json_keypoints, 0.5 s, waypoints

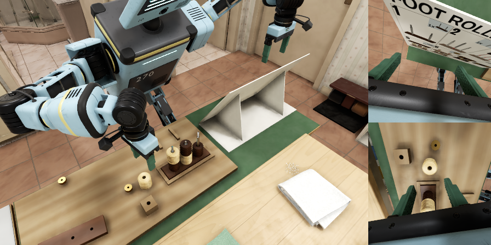R 509 -305 152, 0 1 -100, -99 -13 0, 58. L 483 343 253, 0 0 -100, 0 -100 0, 110. Base. Camera 900 -457 702, -56 44 -71, 64 77 -2
{"right": {"points": [509.1, -305.8, 271.5, 547.6, -300.1, 151.5, 470.5, -309.9, 151.5]}, "left": {"points": [482.5, 342.7, 372.6, 482.5, 277.6, 252.6, 482.6, 407.6, 252.5]}, "base": [0.0, 0.0, 0.000]}

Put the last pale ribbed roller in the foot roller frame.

{"right": {"points": [507.4, -319.4, 217.4, 545.3, -315.7, 97.1, 468.0, -323.1, 97.6]}, "left": {"points": [482.7, 342.9, 372.0, 482.7, 277.8, 252.0, 482.7, 407.8, 251.9]}, "base": [-0.1, -0.2, 0.000]}
